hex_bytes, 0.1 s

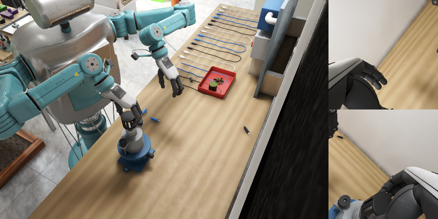R -144 673 595, 0 100 0, 86 0 -50, 43, tips 15 17 124, 21 75 125, 3 76 126. L -4 707 764, 0 100 -1, -70 0 72, 54, tips 15 -12 124, 21 -81 126, 4 -81 125. Camera 920, -2 73 68, 100 3 0

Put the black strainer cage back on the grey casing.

800800800800800800B458008008008008008008008008007EE80580080B7F47EF70A800800800800800800800800800
